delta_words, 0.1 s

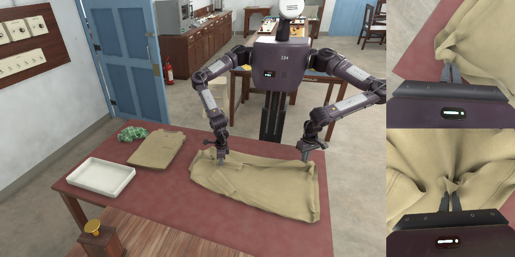R 99 914 1006, 0 100 -1, 11 1 99, 7. L 541 854 938, 0 100 0, -95 0 -30, 4. Base. Camera 932, -4 55 83, 100 7 0

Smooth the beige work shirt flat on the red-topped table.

R left 2 up 11 near 3 tipaway 0 open 1 L right 0 tipaway 0 close 4 B500500500
